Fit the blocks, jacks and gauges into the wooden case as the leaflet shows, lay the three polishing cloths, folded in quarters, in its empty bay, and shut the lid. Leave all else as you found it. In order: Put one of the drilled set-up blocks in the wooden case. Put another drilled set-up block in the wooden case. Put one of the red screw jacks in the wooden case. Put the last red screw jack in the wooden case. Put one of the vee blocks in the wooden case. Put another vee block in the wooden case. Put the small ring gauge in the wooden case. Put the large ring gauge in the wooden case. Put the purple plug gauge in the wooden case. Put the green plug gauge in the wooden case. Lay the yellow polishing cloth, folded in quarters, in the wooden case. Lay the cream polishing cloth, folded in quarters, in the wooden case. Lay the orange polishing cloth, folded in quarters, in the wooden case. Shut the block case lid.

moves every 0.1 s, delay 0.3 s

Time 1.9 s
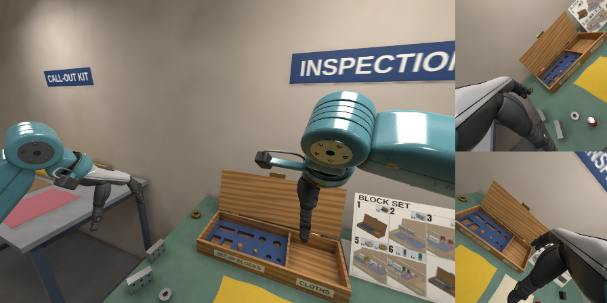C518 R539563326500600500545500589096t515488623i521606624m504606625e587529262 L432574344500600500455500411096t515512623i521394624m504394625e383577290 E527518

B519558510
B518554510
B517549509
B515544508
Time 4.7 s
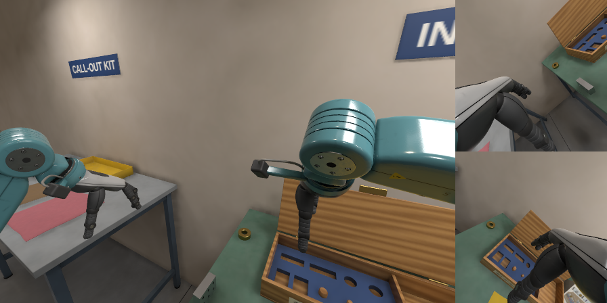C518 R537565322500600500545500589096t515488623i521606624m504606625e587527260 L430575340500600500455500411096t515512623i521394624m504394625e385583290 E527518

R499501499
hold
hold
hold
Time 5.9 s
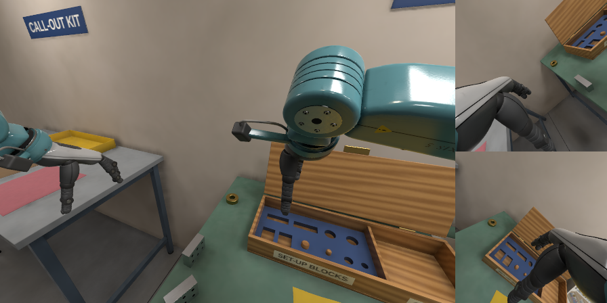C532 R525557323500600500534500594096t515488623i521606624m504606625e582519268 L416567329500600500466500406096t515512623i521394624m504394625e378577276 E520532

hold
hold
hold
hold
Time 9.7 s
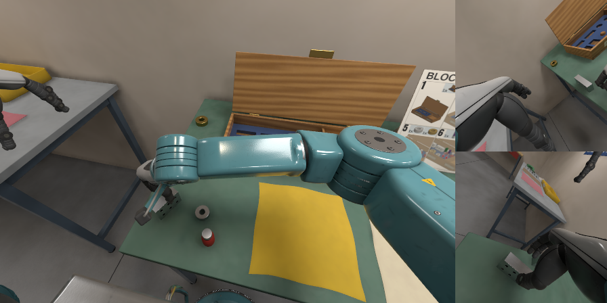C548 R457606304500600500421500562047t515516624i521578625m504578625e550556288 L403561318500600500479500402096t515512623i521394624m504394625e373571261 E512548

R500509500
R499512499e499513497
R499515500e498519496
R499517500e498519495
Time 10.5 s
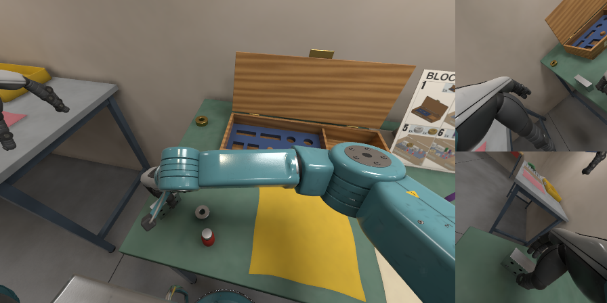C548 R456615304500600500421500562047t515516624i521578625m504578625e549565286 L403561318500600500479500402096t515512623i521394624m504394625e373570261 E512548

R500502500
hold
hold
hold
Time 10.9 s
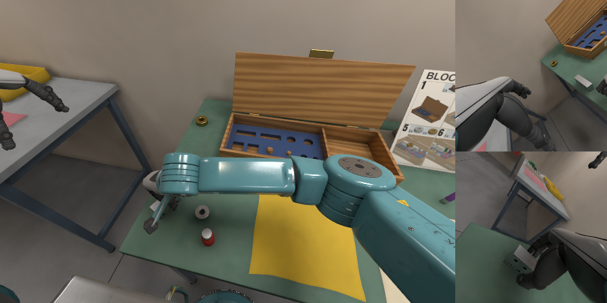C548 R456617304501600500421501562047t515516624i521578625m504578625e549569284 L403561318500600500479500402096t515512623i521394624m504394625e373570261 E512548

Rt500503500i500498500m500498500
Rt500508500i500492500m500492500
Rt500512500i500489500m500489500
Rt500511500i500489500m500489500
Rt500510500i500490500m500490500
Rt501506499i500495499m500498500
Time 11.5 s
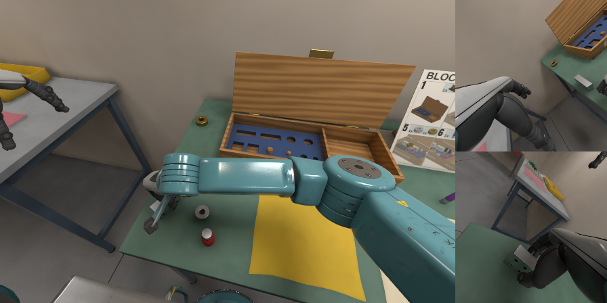C548 R456617304501600500421500562033t515523624i521571625m504571625e549569284 L403561318500600500479500402096t515512623i521394624m504394625e373570261 E512548

Rt502518494i499488496m500495498
Rt503530487i499481492m500491495
Rt504531486i499480492m500490495
Rt504532486i499478491m501488495
Rm501488496
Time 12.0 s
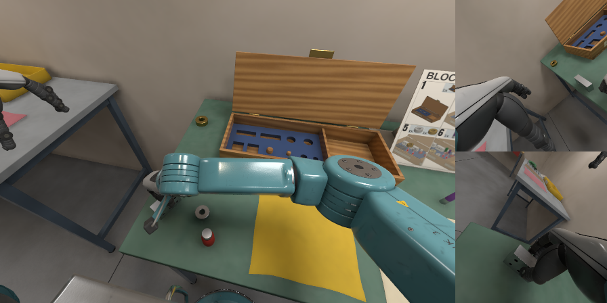C548 R456617304501600500421501562019t515530623i521564625m504565624e549569284 L403561318500600500479500402096t515512623i521394624m504394625e373570261 E512548

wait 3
Rt503530488i501479493m500489496
hold
Rt503529488i500480493m500490496
Rt502527489i498482493
Rt502526490i498483493m500491496
Rt502524491i499484494m500492497
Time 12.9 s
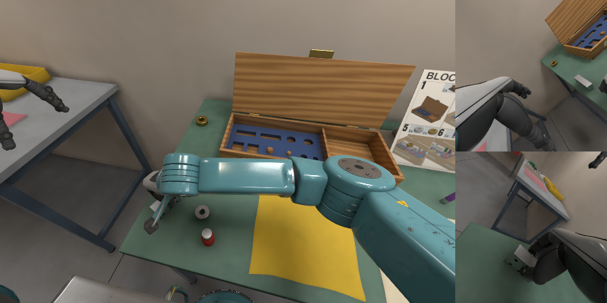C548 R456617304501600500421500562019t515530624i521564625m504565625e549569284 L403561318500600500479500402096t515512623i521394624m504394625e373570261 E512548

R500500500
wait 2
R500495500
R500489500
R499480500t502525491i499483494m501491497
R500472500
R500462500
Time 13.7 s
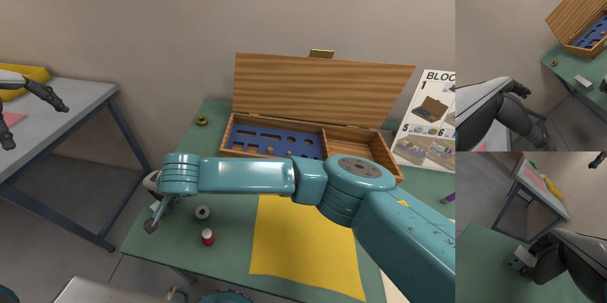C548 R456616304501600500421501562020t515530624i521564625m504565625e549568285 L403561318500600500479500402096t515512623i521394624m504394625e373570261 E512548

R502457501e502469508
R506458505500503501500e506463508
R514464511500506500500e512463507
R522474518500508500500t502524491i500484494e517473505
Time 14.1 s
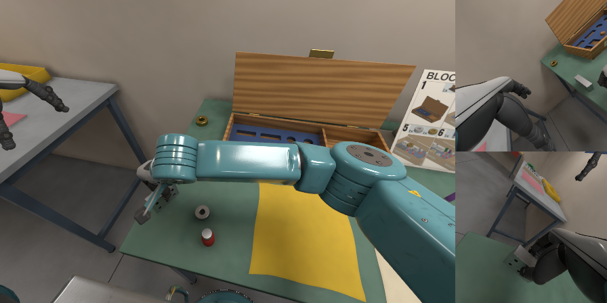C548 R457602305501600500421500562020t515530624i520564625m504565625e549559287 L403561318500600500479500402096t515512623i521394624m504394625e373570261 E512548

R528484523500510500500e522487502
R531492525499512500500e522494501
R532496526500512500500e522495500
R532498526500512500500e522488500
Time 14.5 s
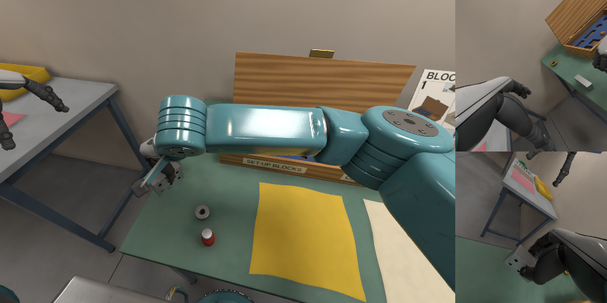C548 R465591311500600500429500570020t515530624i521564625m504565625e556548289 L403561318500600500479500402096t515512623i521394624m504394625e373570261 E512548

R532498526500512500500e521485499
R531498525500513500500
R531497525500513500500
R532498526500512499500
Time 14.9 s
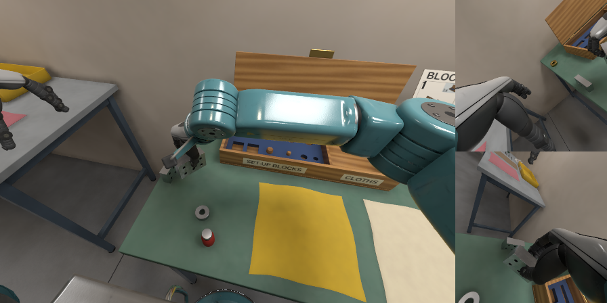C548 R479591322500600500442500582020t515530624i521564625m504565625e565544289 L403561318500600500479500402096t515512623i521394624m504394625e373570261 E512548

R532498526500512499500
R532498525500512500500
R532497525501512500500
R532497525501512500500
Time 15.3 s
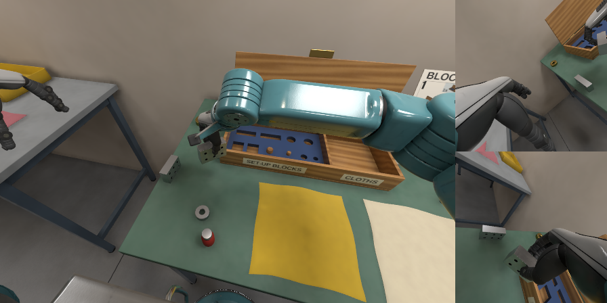C548 R490591332500600499456501590020t515530624i521564625m504565625e571544288 L403561318500600500479500402096t515512623i521394624m504394625e373570261 E512548

R532497526500512500500
R531498526500512500500
R531497526500513500500
R531498525500513500500
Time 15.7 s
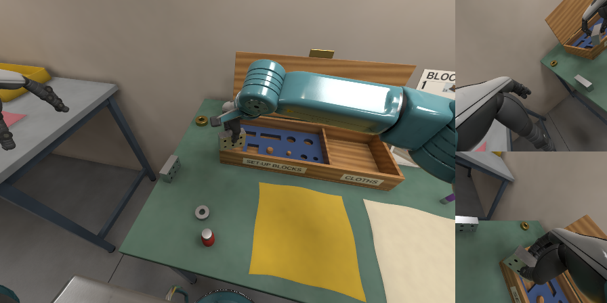C548 R506591344500600499475501597020t515530624i521564625m504565625e577543287 L403561318500600500479500402096t515512623i521394624m504394625e373570261 E512548

R532497525501512500500
R532498525501512499500
R532498525500512499500
R531497525500512500500
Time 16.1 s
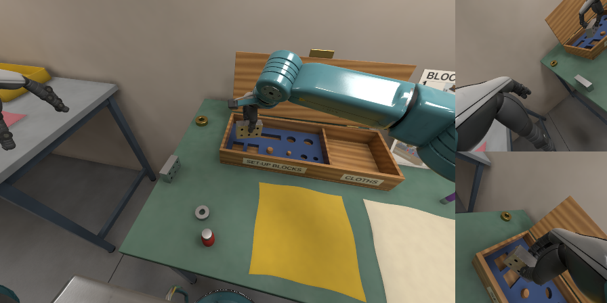C548 R519591355500600499493501600020t515530624i521564625m504565625e580543286 L403561318500600500479500402096t515512623i521394624m504394625e373570261 E512548

R531498525501512500500
R529504524501511500500
R526512521500510500500
R516523513500507500500
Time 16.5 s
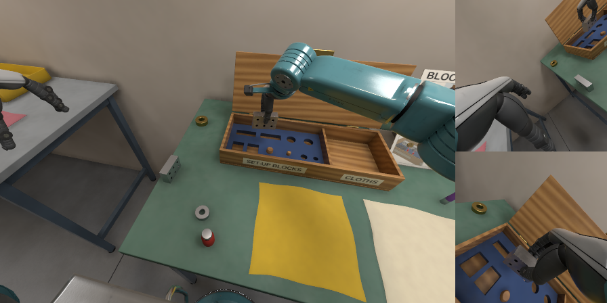C548 R533591366500600499511501599020t515530624i521564625m504565625e579543286 L403561318500600500479500402096t515512623i521394624m504394625e373570261 E512548

R507532505
R501532501m500491496
R500525500
R499515500
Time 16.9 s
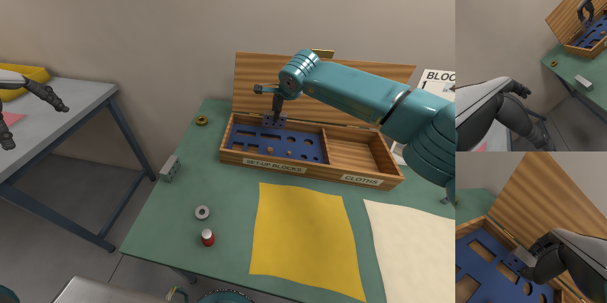C548 R540601372500600499521501598020t515530624i521564625m504565625e576548287 L403561318500600500479500402096t515512623i521394624m504394625e373570261 E512548

R499509499
hold
R500499499
hold
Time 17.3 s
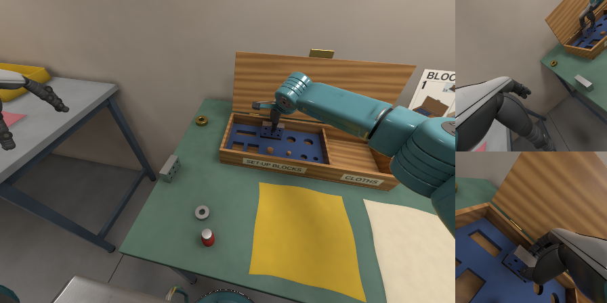C548 R540609372500600499521501598020t515530624i521564625m504565625e575552287 L403561318500600500479500402096t515512623i521394624m504394625e373570261 E512548

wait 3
R501498500
R501499501
R501501501
R500502501
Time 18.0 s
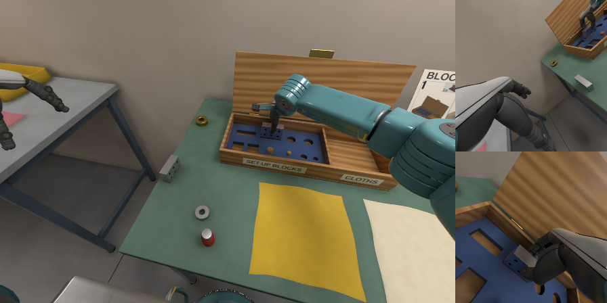C548 R540610372500600499521501598020t515530624i521564625m504565625e575552287 L403561318500600500479500402096t515512623i521394624m504394625e373570261 E512548

R500502500
R500502500
R500503500
R500503500
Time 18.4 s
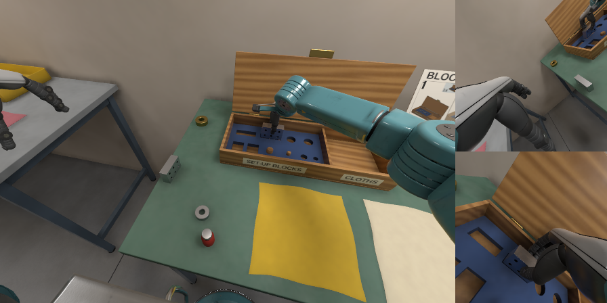C548 R541611373500600499521501598020t515530624i521564625m504565625e574553287 L403561318500600500479500402096t515512623i521394624m504394625e373570261 E512548

R500502499m500490495
R500502499
R500503500
R500503500
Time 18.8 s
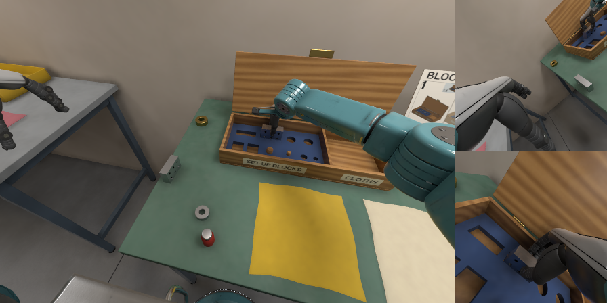C548 R541614373500600499521501598020t515530624i521564625m504565625e574554287 L403561318500600500479500402096t515512623i521394624m504394625e373570261 E512548

R500502500t502526490i499483494
hold
R500501500
hold
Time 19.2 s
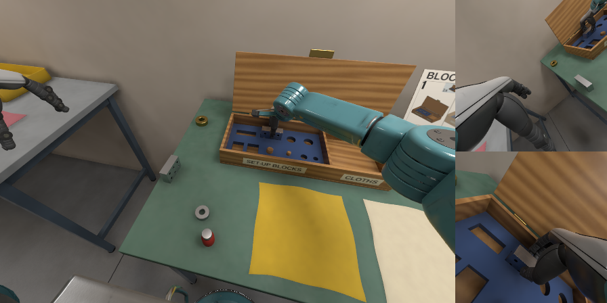C548 R541615373500600500521500598019t515530624i521564625m504564625e573555287 L403561318500600500479500402096t515512623i521394624m504394625e373570261 E512548

hold
R500503499t501514496i500491497m501495498
R500503498t501500500i500499500m500499500
R500502498t500499500i500501500m500501500
R500502497t500498500i500501500m500501500
R500500497t500498500i500502500m500502500
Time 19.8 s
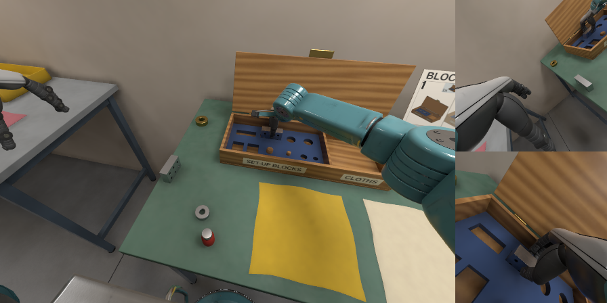C548 R541615373500600500521500598021t515529624i520565625m504565625e574555287 L403561318500600500479500402096t515512623i521394624m504394625e373570261 E512548

R500496498t500497500i500502500m500502500
R500491499t500496500i500503499m500503499
R500485499
R500480500
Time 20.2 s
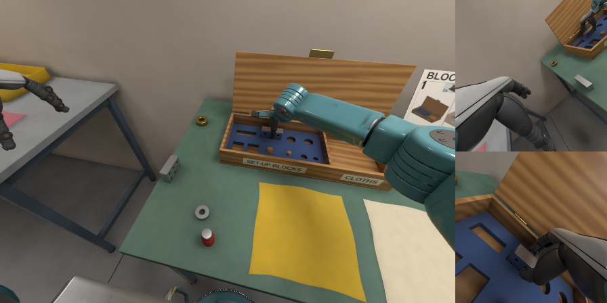C548 R541615372500600500521500598027t515527624i520569626m503568625e574555286 L403561318500600500479500402096t515512623i521394624m504394625e373570261 E512548

R500479500i499500500
R500487500i500499500m500499500
R500495500i501499501m500500501
Ri501500501
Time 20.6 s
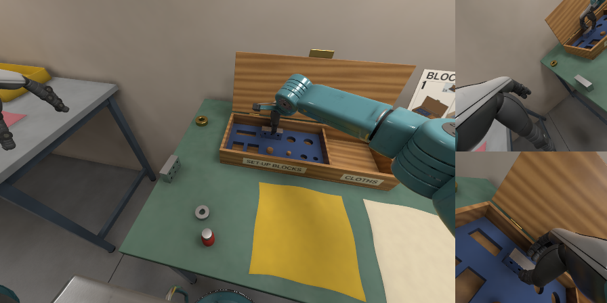C548 R541608372500600500521500598032t515524624i520570625m503570624e575552287 L403561318500600500479500402096t515512623i521394624m504394625e373570261 E512548

hold
R500499500t500496500i500504500m501503500 Lt500498501i500502501m500503500
R499495499t500495501i500505500m501505500 L502501500500501500500t500492501i500508501m500508500
R499489497 L504502501500503500500t500489501i500511501m500512500e498498497
R499481494 L506503502501506500500t500488500i500513500m500512500e498497495
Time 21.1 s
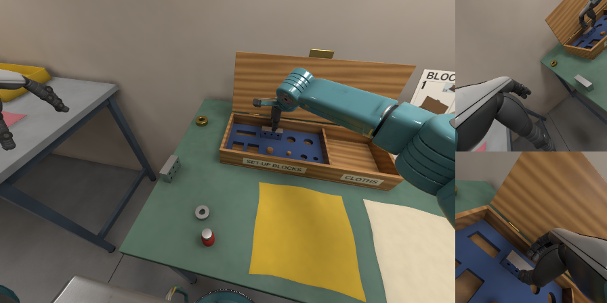C548 R541606372500600500521500598033t515523624i521571626m504571625e576550287 L403561318500600500479500402096t515512623i521395624m504394625e373570261 E512548

R500474492 L508504503501508500500t500488500i500511500m500512500e498497495
R506469487500501500500 L511505503501511500500t500488500i500511500m500512500e497497494
R514469481500502500500 L513507504501512499500t500486500i500512500m500512500e497497494
R524476477500503500500 L513507504501513499500t500495500i500502500m500501500e498497496
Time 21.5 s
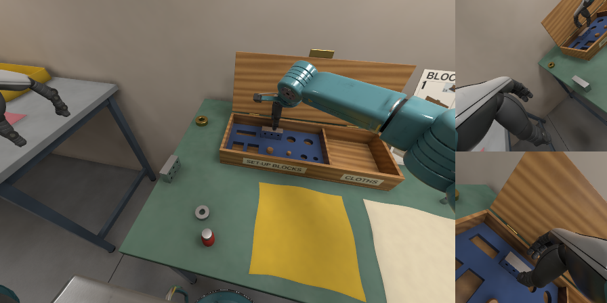C548 R540599370500600500521500598041t515519625i521575626m504575625e579546286 L405562319500600501471501404073t515497624i521410625m504409625e372570259 E512548

R532486475500503500500 L513507504501513499500t501485498i500508499m500504499e500498500
R536494474500504500500 L514507504501513499500t500498500i500504500m500504500e501500502
R538498474500504500500e537502478 L514507505501513500500t500494500i500506500m500504500
R538499474500504500500 L514507504501513500500t501484497i500513498m500508499
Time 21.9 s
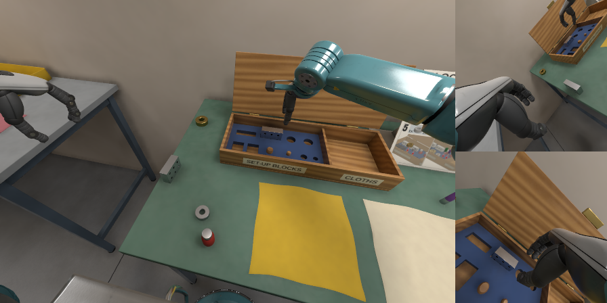C548 R550588361500600501525499597042t515519625i521575626m504575625e592541281 L411565321501600502454502411052t516485624i521419625m504417625e371568258 E512548

R538499475500504500500 L514507504501513499500t499500500i500501500m500501500
R538498475500504499500 L513506504501513499500t499506500i500496500
R537499475500503499500 L513507504500513499500t499511502m500498501
R537499475500503500500 L513507505500513499500
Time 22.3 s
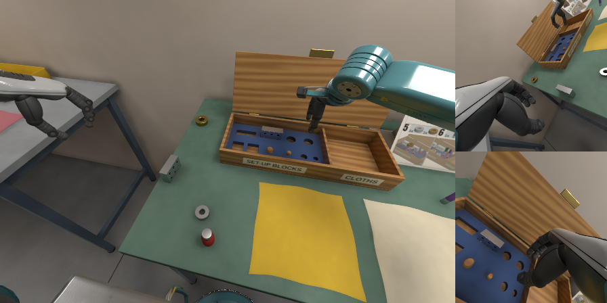C548 R565587350500600502530498595042t515519625i521575626m504575625e607541270 L417568323502600503438503422030t516473623i521430624m504425625e371568259 E512548

R537499475500504500500 L513507505501513499500
R538499475500504500500 L514507504501513499500
R538499475500504500500 L514507504501513499500
R537499475500504499500 L513507505501513499500
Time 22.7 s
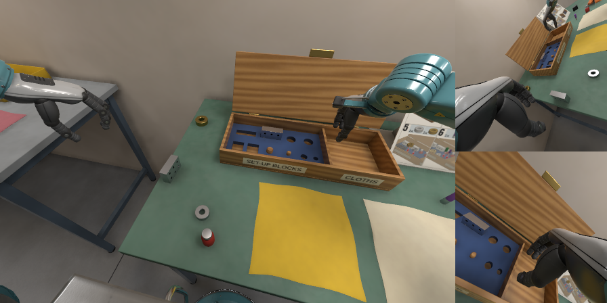C548 R581587339501600503535497593042t515519625i521575626m504575625e619541257 L423571325504600503424505436046t515484625i521423625m504423625e371565261 E512548

R537499475500504499500 L513507505501513499500
R537499475501504500500 L514507504500513499500
R538498475501504500500 L514507504500513499500
R538498475500503500500 L513507505501513499500
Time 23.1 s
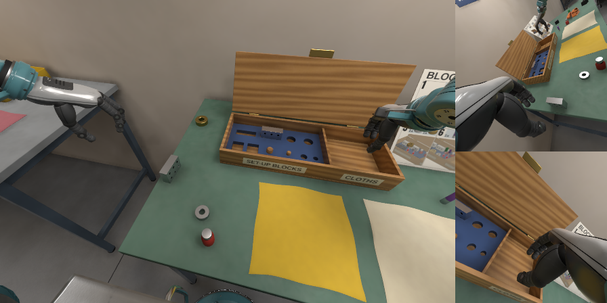C548 R597586328502600504541496591042t515519625i521575626m504575625e627542242 L429574326505600503413506452046t515484625i521423625m504423625e370561263 E512548

R537499475500503499500 L513507505501512498500
R537499476500504499500 L513507505500513498500
R537499475500504499500 L514507505500513499500
R537499475501504500500 L514507505500513499500
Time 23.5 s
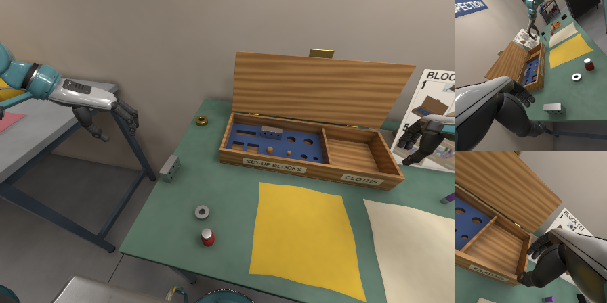C548 R613585318502600505545495589042t515519625i521575626m504575625e632542226 L434577328507600503405508469046t515484625i521423625m504423625e371558268 E512548

R538499475501504500500 L514507504500513499500
R538498475501504500500 L514507504501513499500
R537498475500504499500 L514507504501513500500
R537499475500504499500 L513507504500513500500
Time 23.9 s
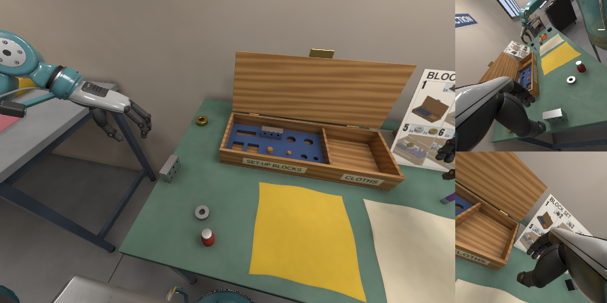C548 R629585307503600506550494586042t515519625i521575626m504575625e633542212 L440580330510600501401510488046t515484625i521423625m504423625e378565276 E512548

R537499475500504500500 L513507505500513499500
R538499475501504500500 L514508505500513499500
R538499475501504499500 L514511505500513499500
R537504476501503499500 L513517505500512499500
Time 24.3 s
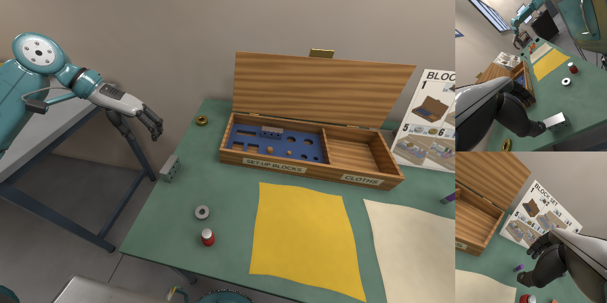C548 R645584296504600506555493583042t515519625i521575626m504575625e632542200 L446583332511599499401511507046t515484625i521423625m504423625e385569284 E512548

R534510477500503499500e496502484 L512523504500511499500
R526522482500503499500e498505489 L508530502500508500500
R518532488 L504534501500504500500
R508534494500501500500 L501531501
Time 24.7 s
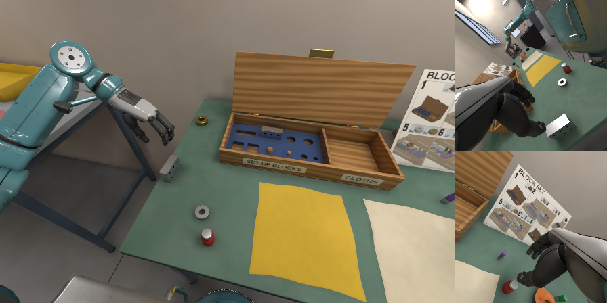C548 R661586286505600507559492580042t515519625i521575626m504575625e630542191 L452590334512599497404512525046t515484625i521423625m504423625e392574289 E512548

R502530498 L500525500
R500520501 L500516500
R500512500 L500510500
R500505500
